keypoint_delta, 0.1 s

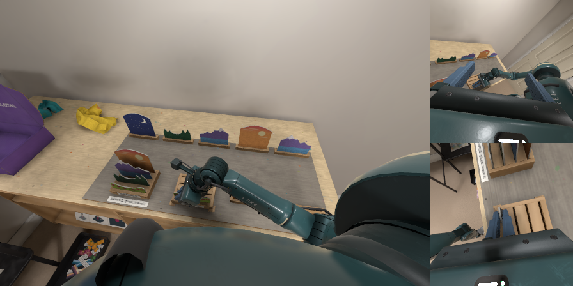R -120 551 272, -57 82 9, 15 0 99, 8. L -298 80 202, 84 32 44, 54 -40 -74, 110. Base. Head -21 47. Camera 604, 0 73 68, 100 0 0

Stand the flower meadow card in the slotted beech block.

R500500500499500491501500509 L500500500 B500500500 E500499
